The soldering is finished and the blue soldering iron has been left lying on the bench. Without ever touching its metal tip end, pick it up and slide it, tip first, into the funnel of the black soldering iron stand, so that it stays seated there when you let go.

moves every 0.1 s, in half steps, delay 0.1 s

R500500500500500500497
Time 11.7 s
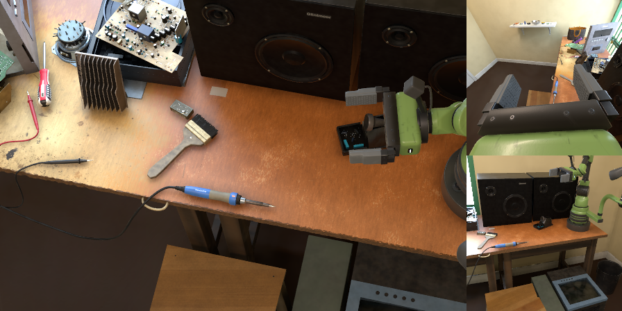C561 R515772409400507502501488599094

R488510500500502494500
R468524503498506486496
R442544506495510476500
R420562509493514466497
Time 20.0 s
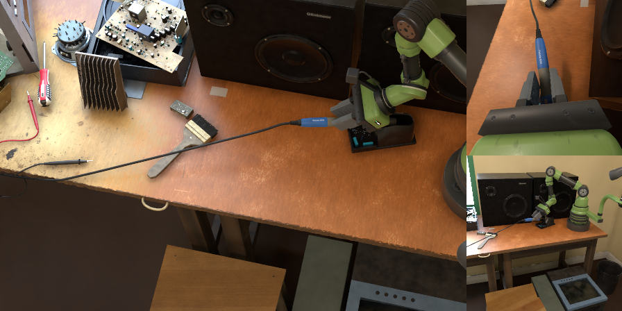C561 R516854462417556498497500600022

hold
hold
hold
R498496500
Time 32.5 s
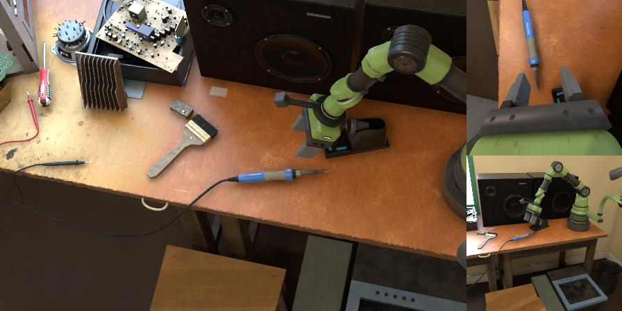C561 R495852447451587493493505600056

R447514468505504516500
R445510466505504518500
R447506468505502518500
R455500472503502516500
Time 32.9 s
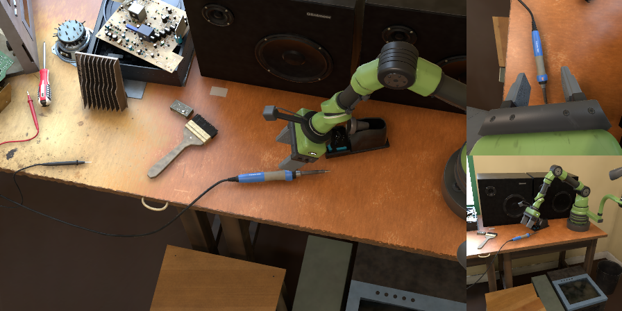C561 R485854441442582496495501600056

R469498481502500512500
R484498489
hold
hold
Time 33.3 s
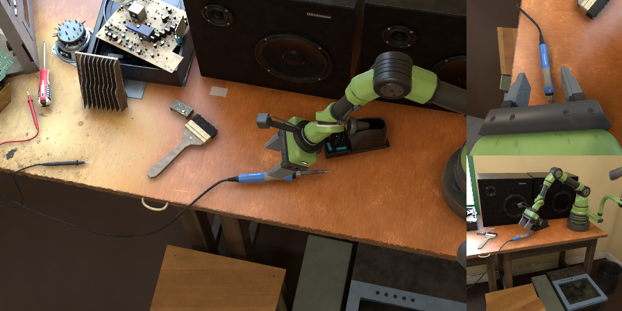C561 R480854438437578497495499600056

hold
R496518500
R492536500
R490554500
R490560500
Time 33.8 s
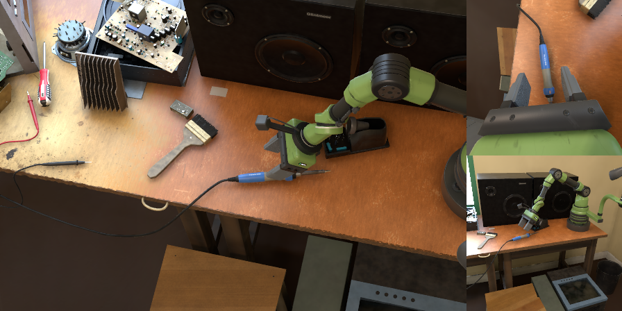C561 R479857438437578497495499600056

R494558500
R496548500500500500490
R498532500
R500520500
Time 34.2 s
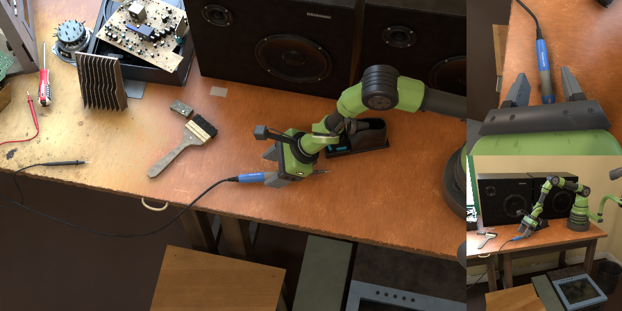C561 R478866438437578497495500600050

hold
hold
hold
R500500500500500500460
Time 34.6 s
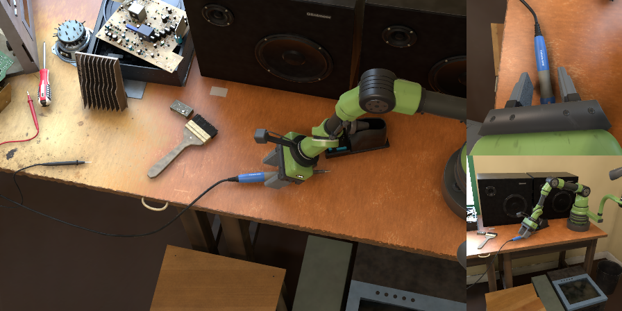C561 R478869438437578497495500600046

R500500500500500500460
R500500500500500500469
hold
hold
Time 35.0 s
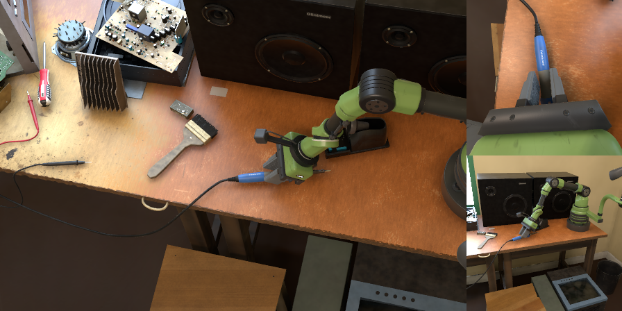C561 R478869438437578497495500600022

hold
R500472502
R502444508498500502500
R513426536498502510500
R526428567499502520500
R539438593499502528500
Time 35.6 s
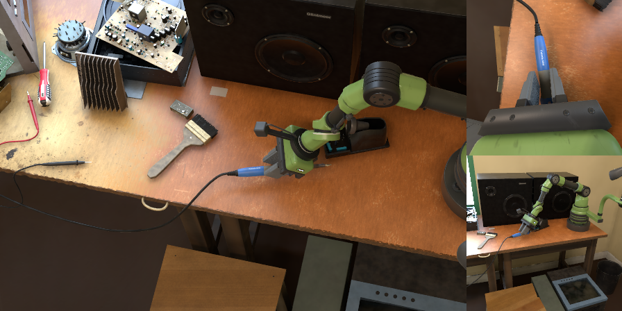C561 R479862439436577497495500600022

R542446601499502532500
R537454587501504526500
R528460563501504520500
R515474535500502512500
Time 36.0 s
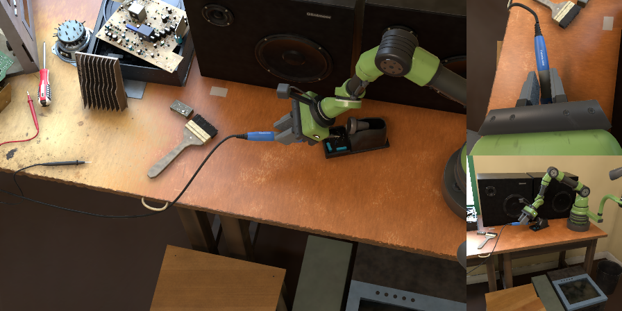C561 R486852455424565497496500600022

R507486518
hold
R500498502500502502500
hold
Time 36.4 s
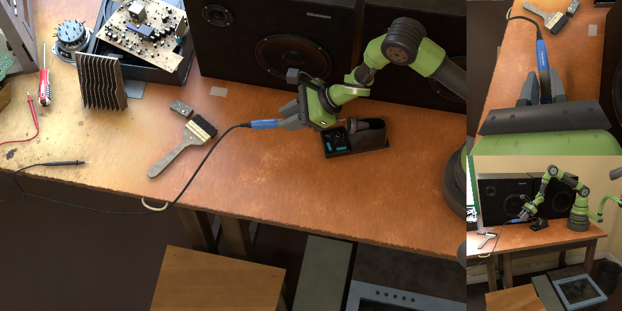C561 R488849460421561498497500600022

hold
hold
hold
hold
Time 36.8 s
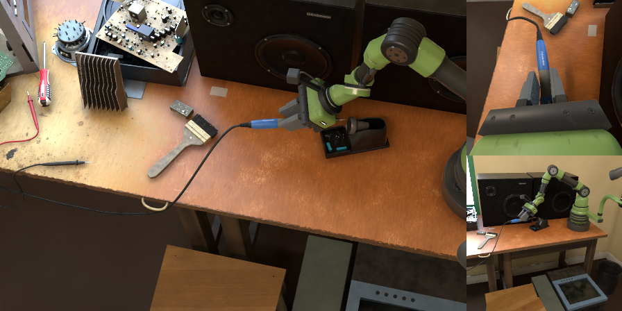C561 R487849460421561498497499600022

hold
hold
R491490484500498500500
R481482463500492500500
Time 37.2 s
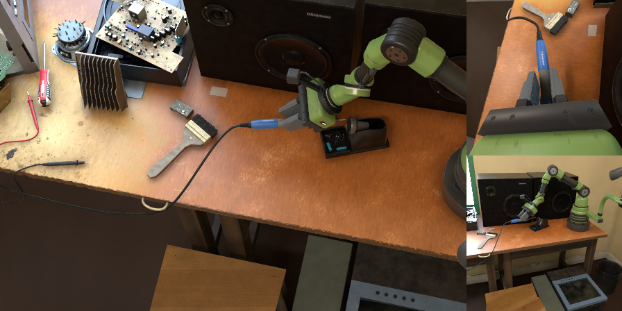C561 R487849460421561498497499600022

R468472435500488500500
R461468413500484500500
R458466397500484500500
R458466387500482500500
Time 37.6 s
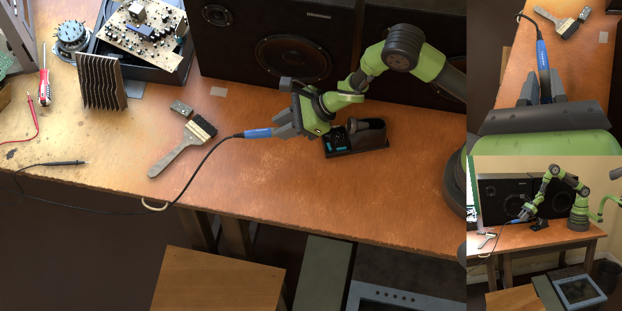C561 R483845451421561494491499600022

R460466383500484500500
R460466383498484500500
R462466383498484500500
R462466383498484500500
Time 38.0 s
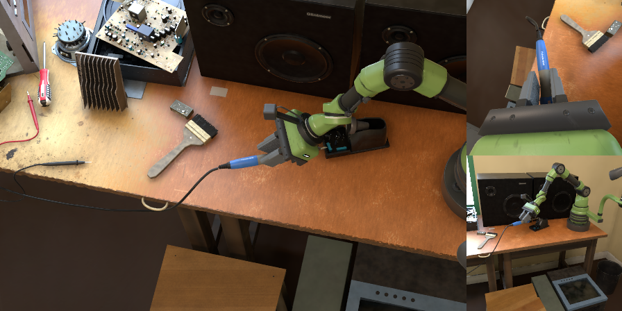C561 R476839431422562486482499598022

R464466387500484500500
R466466395500484500500
R473472413500486502500
R480478435498490502500
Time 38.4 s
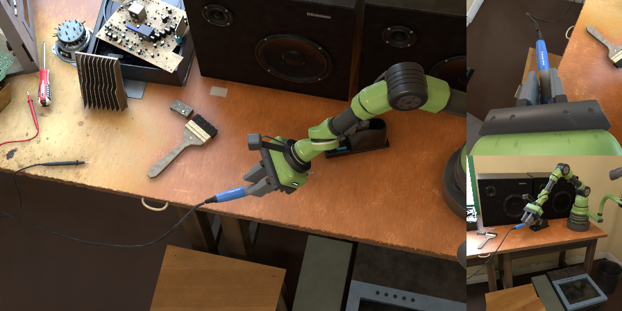C561 R469833412424562479473500596022

R489486462
hold
R498498496500498500500
hold
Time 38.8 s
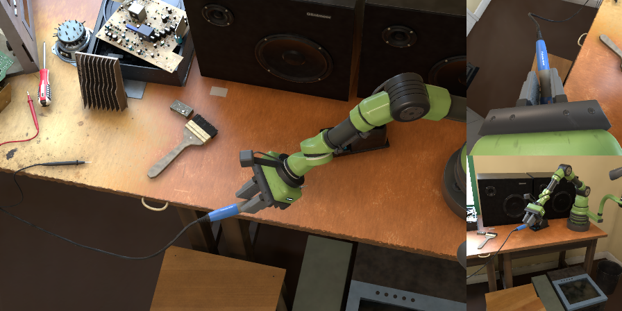C561 R466830403425561476469500595022

hold
hold
hold
hold
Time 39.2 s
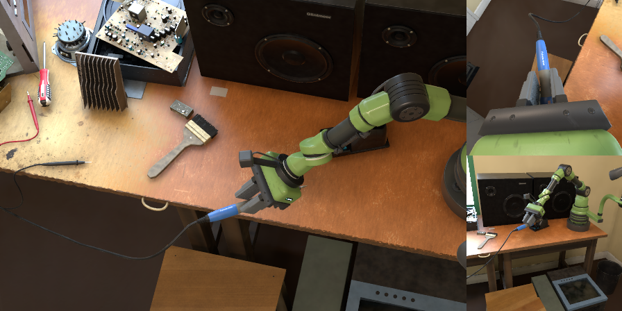C561 R466830403425562475469500595022

hold
hold
hold
hold
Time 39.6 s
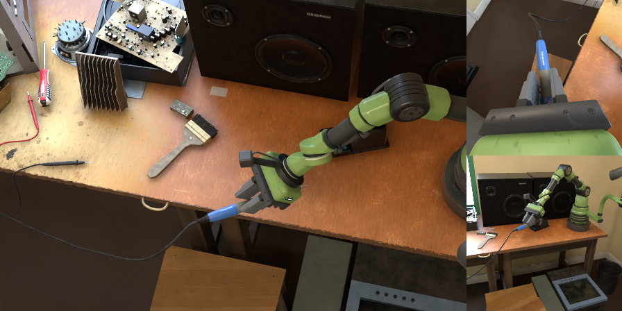C561 R466831403425562475469500595022

hold
hold
hold
hold
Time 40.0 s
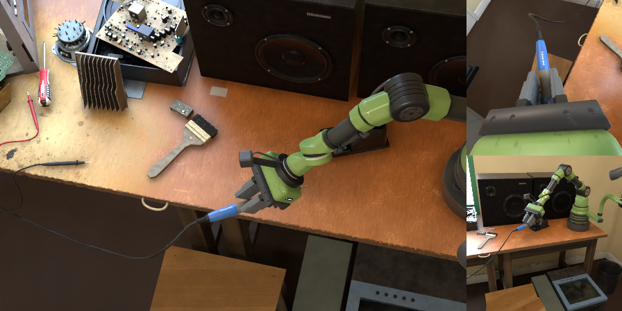C561 R466831403425562475469500595022

hold
hold
hold
hold
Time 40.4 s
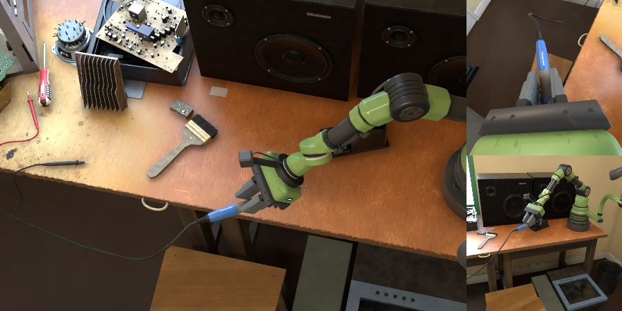C561 R466831403425562475469500595022

hold
hold
R506478498
R514454496500502502500
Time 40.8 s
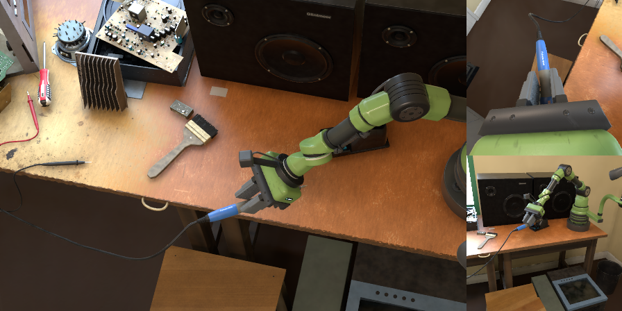C561 R466830403425562475469500595022

R524422499500504504500
R532406509500506504500
R543398528500508506500
R552404550500510506500
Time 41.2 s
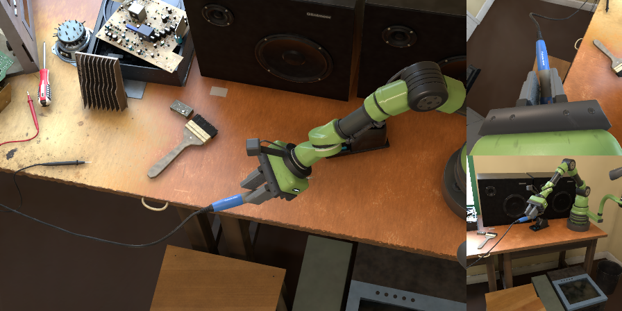C561 R471817404423560478471499596022

R557422576498512508500
R557444596500512508500
R552470610500512508500
R548494618500512506500
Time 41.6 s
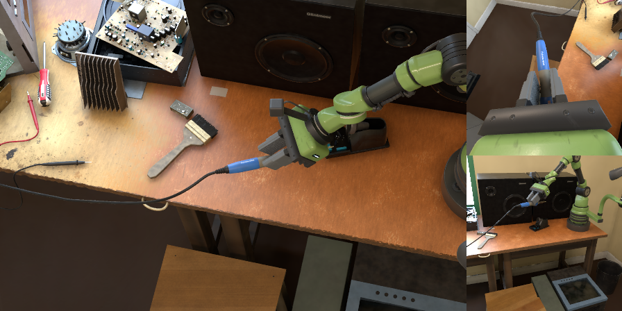C561 R480805417419557483478498597022

R542516621500512506500
R536534621500512506500
R528552615500512508500
R522568609500512508500
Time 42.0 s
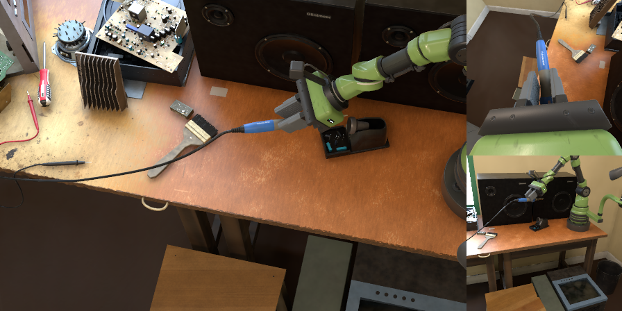C561 R487807437416554488485497599022

R514584600500512508500
R507596590502512508500
R501608572502514508500
R496616556500514508500
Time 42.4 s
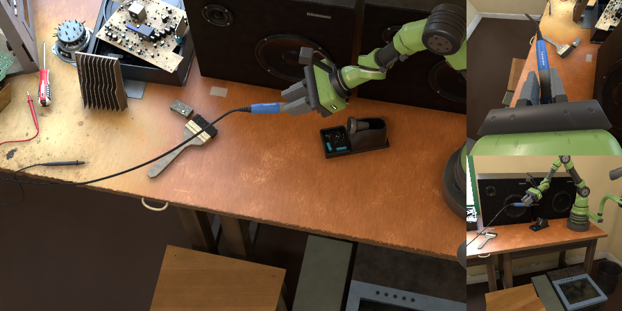C561 R490822453413550494491497600022

R493616536500512506500
R491610522500508504500
R494590512
R498568506
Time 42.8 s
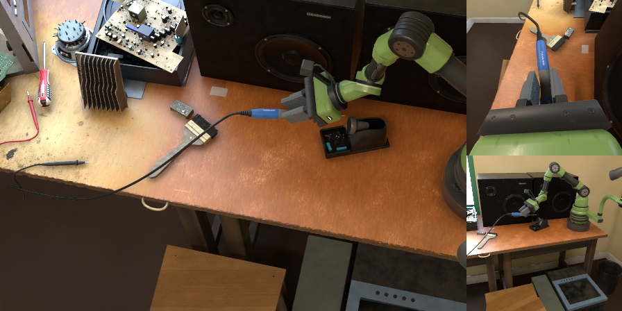C561 R488841459411547499497496600022

R500540502
hold
hold
hold
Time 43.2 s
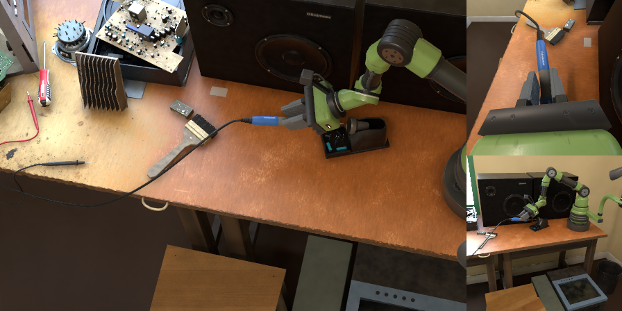C561 R488848460411547500498496600022

hold
hold
hold
R510502500502502502500
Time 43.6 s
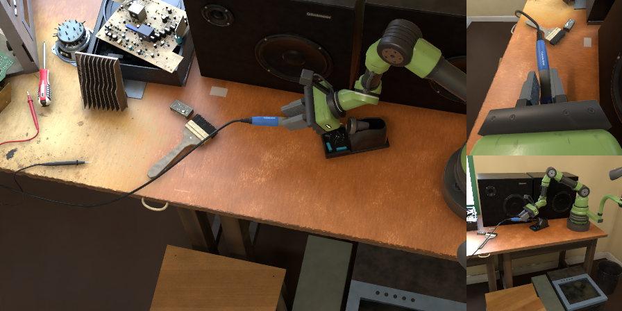C561 R488848460412547500498496600022

R520504501
R532508501
R538510501
R540510501
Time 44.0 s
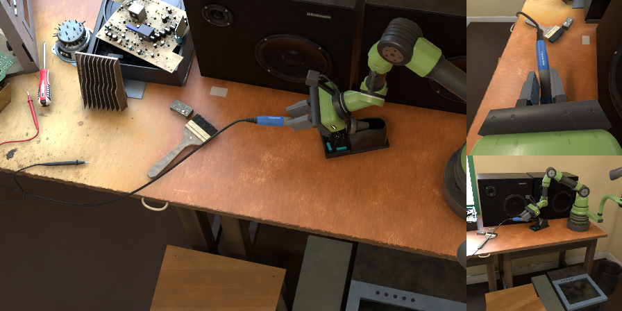C561 R492849460411546501499495600022

R540510503
R538510501
R536508501
R530506501
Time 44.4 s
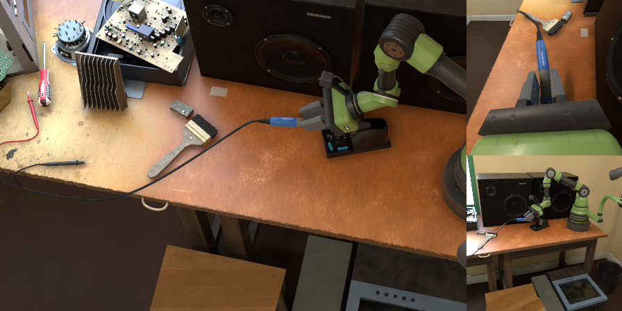C561 R499850460411546501499495600022

R522504501
R514504501
hold
hold
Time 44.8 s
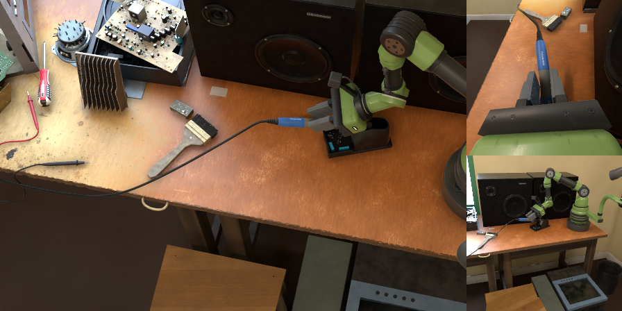C561 R502851460411546501499495600022

hold
R500498500500500500509
hold
R498500500500500494500
R498500500501502486500
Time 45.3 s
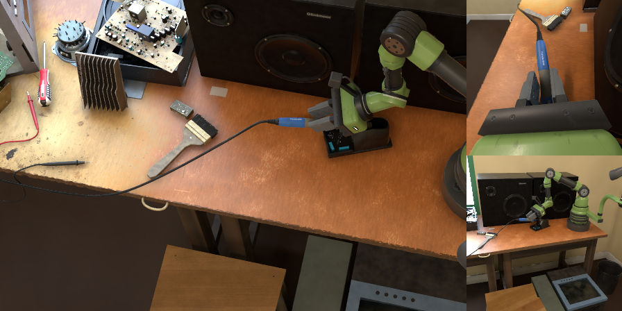C561 R502851460411546501499495600023

R498502500501502482500
R498500500501500480500
R498502500499500480500
R498500500499500480500
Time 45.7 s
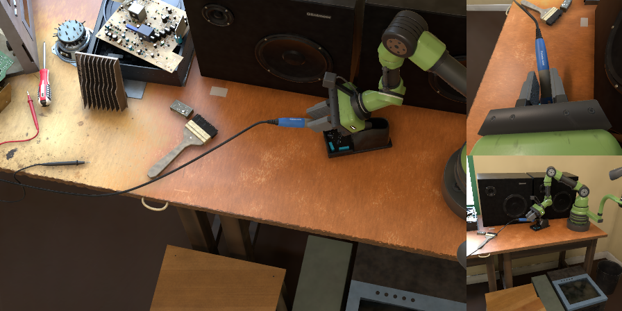C561 R502852460416554502499495600023

R500500500500502486500
hold
hold
hold
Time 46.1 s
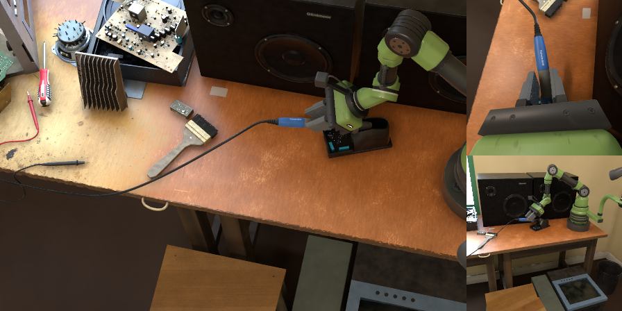C561 R502852460421561502499495600023

R500498500500500500490
hold
hold
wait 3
R502500500
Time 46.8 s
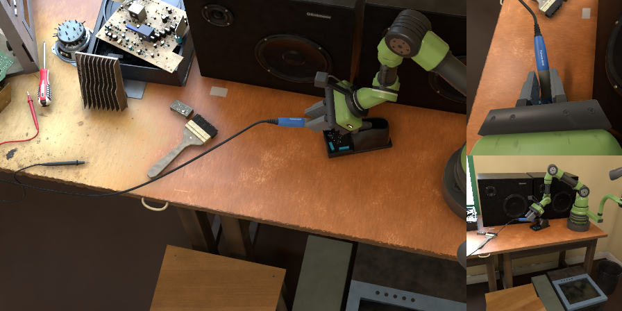C561 R501852460421561502499495600022

R504502500
R508504502
R514504501
R520504501
R524506501
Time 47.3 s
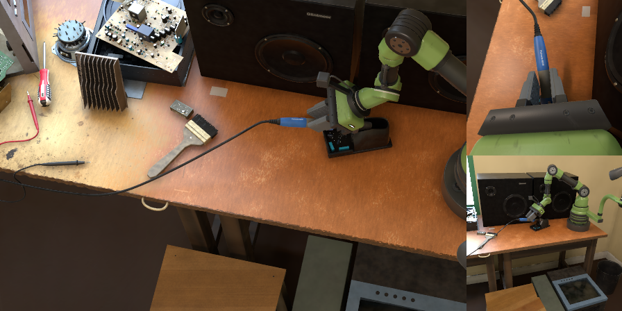C561 R503852460421561502499495600022

R526506501
R526506501
R524506501
R522506499
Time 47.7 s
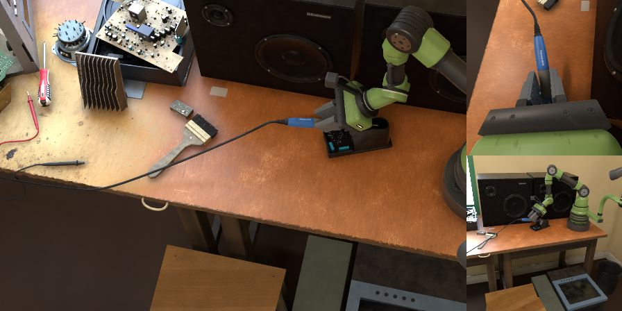C561 R507853461421561502499495600022

R520504501
R516502501
hold
R506500500
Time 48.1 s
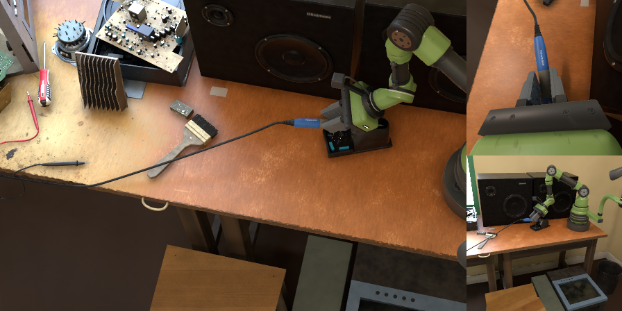C561 R510854461421561502499495600022

hold
hold
R502502500500500496500
R500504500500500492500
R498504500
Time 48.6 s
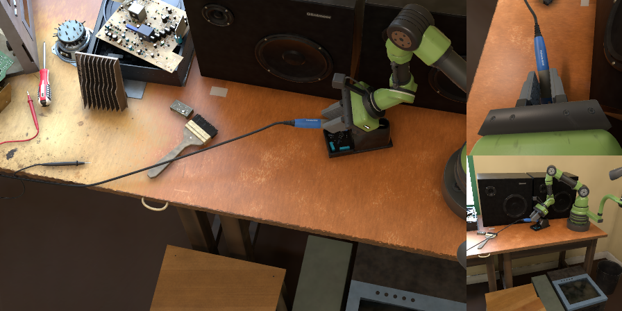C561 R510854461421562502499495600022

R496502500500500494500
R492500500
R490500498
R490502498
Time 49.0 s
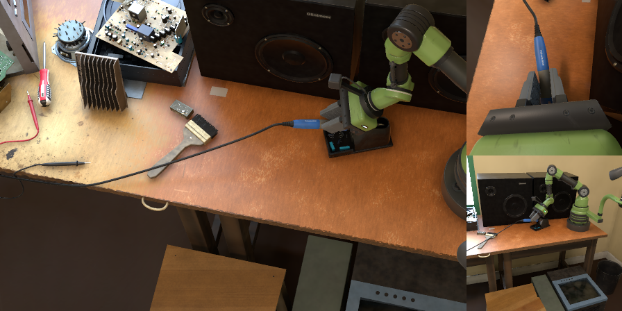C561 R509855461423564502499495600022

R492502498
hold
hold
R498500500
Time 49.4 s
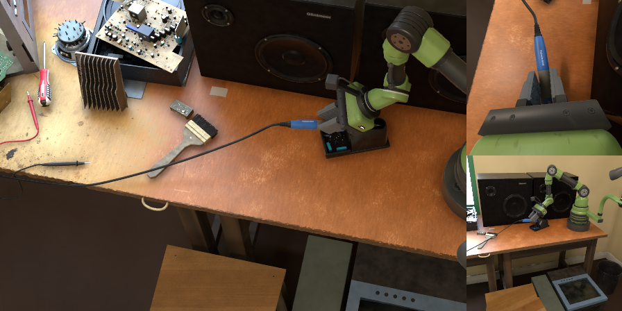C561 R508855460423564502499495600022

hold
hold
hold
R500500500500500500540
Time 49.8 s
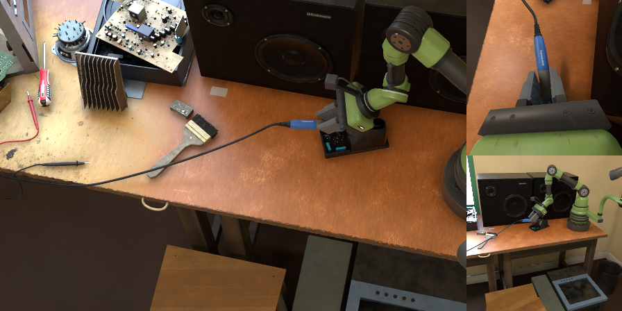C561 R508855460423564502499495600022

R500500500500500500540
R500500500500500500540
R500500500500500498521
hold
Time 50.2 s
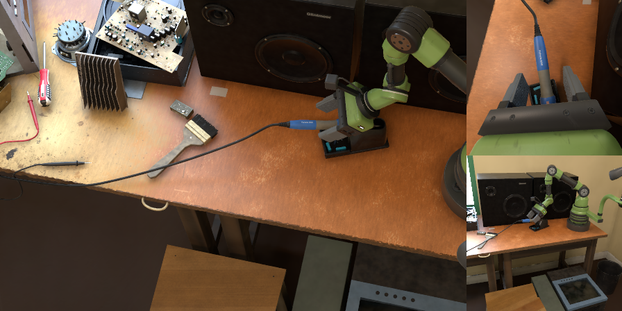C561 R508855460423564502499495600062

hold
R500498500
R502480498
R504458498
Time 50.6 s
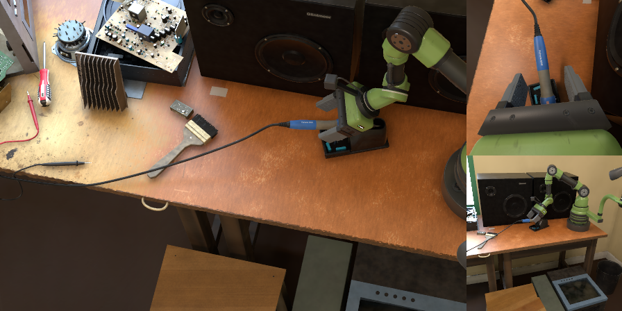C561 R508855460424565502499495600066

R504434502
R502420508500498500500
R500426514500492498500
R499442516500488496500
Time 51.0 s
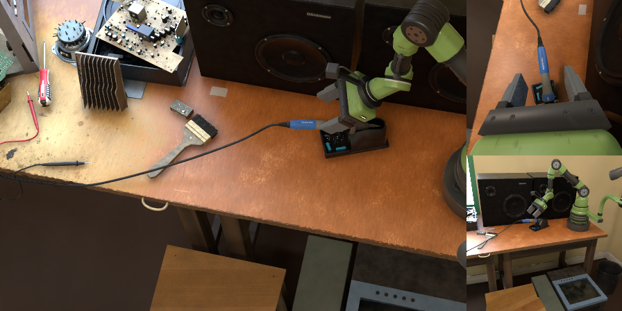C561 R509843461424565501498495600066

R499458516498486494500
R499468518498486492500
R499474518498486492500
R497478520500486494500
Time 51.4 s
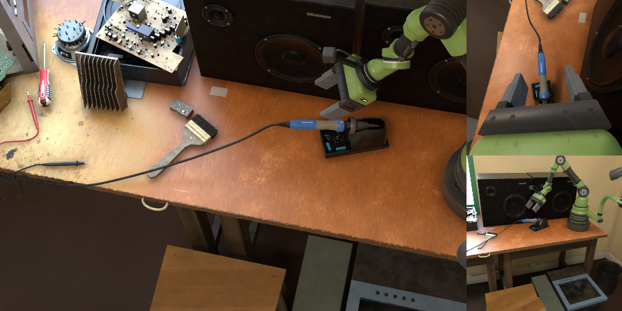C561 R508836464426568494490497599066

R497478522500486494500
R497478524500488494500
R497478528498488494500
R495480532498488494514
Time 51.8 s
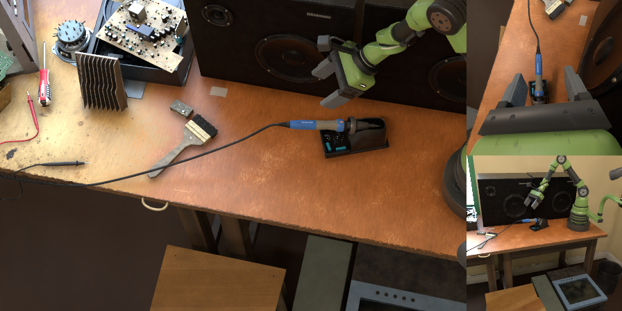C561 R508832468430570489482498598066

R493478540498488494500
R490476552500488494528
R488476558
R492482556500490496500
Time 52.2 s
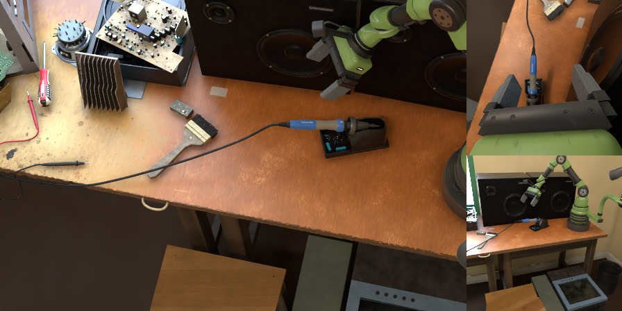C561 R507828474433572484477500597094

R493488540
R500500498500500500500
hold
hold
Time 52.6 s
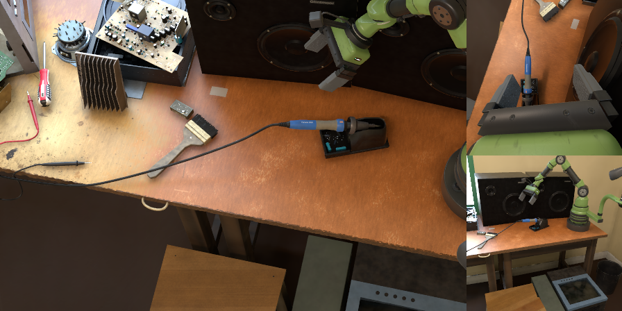C561 R506827477433573485477499597094

hold
hold
R500500486
R497500472
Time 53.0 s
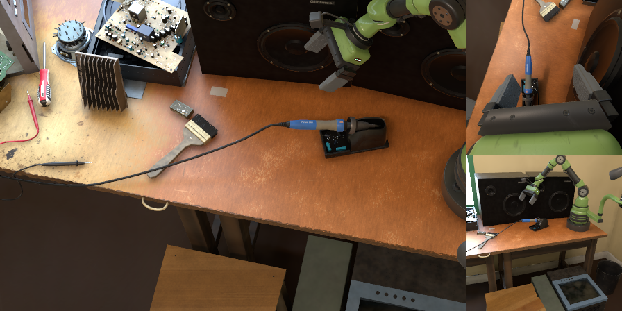C561 R506827477433573485477499597094

R492498452
R490498436
R489498424
R489498418
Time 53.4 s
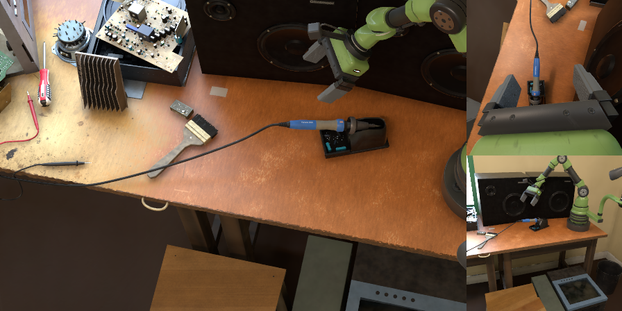C561 R505827469433573485477499597094

R489498414
R489498414
R489498418
R489498424
